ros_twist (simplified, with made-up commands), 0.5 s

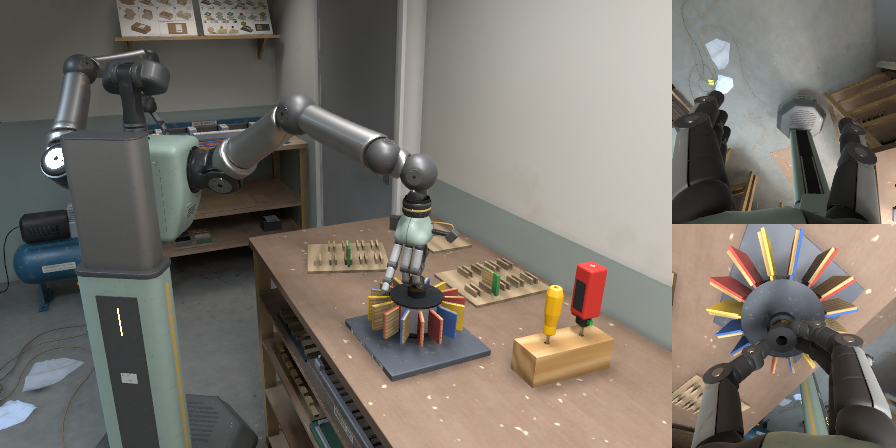R -288 -764 156, 1 1 -100, -91 41 0, 24, tips 0 -23 144, 23 16 145, 0 19 146, -23 93 137. L 606 235 277, 1 0 -100, 0 -100 0, 126, tips 0 76 145, 23 -74 147, 0 -74 147, -23 -74 147. Base. Camera -1366 -728 678, 93 11 -35, 12 -99 -1

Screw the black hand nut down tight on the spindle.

right_twist: {linear: {x: 0.010, y: -0.009, z: -0.001}, angular: {x: 0.02, y: 0.00, z: -1.87}}
right_gripper: {position: 0.008}
right_thumb: {thumb_x: 0.000, thumb_y: 0.014, thumb_z: -0.005}
right_index: {index_x: 0.000, index_y: -0.013, index_z: -0.005}
right_middle: {middle_x: 0.000, middle_y: -0.012, middle_z: -0.003}
right_ring: {ring_x: 0.000, ring_y: -0.004, ring_z: 0.002}
left_twist: {linear: {x: 0.000, y: 0.000, z: 0.000}, angular: {x: 0.00, y: 0.00, z: 0.00}}
left_gripper: {position: 0.126}
left_thumb: {thumb_x: 0.000, thumb_y: 0.000, thumb_z: 0.000}
left_index: {index_x: 0.000, index_y: 0.000, index_z: 0.000}
left_middle: {middle_x: 0.000, middle_y: 0.000, middle_z: 0.000}
left_ring: {ring_x: 0.000, ring_y: 0.000, ring_z: 0.000}
cmd_vel: {linear: {x: 0.000, y: 0.000}, angular: {z: 0.000}}
